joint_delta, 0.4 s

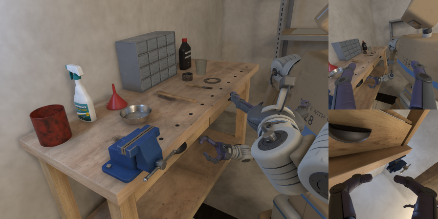R joints -5 31 -56 90 68 31 -74, 390 -266 86, 91 12 41, 1 96 -29, 45, tips 0 -31 130, 0 30 130. L joints 82 27 -31 83 -83 54 140, 341 72 437, -46 -89 -7, -88 46 -9, 126, tips 0 75 146, 0 -74 147. Torso joints 386. Camera 631 494 656, -12 -89 -43, -98 17 -8

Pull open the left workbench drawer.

R467441578486480491766501t500500500i500501500
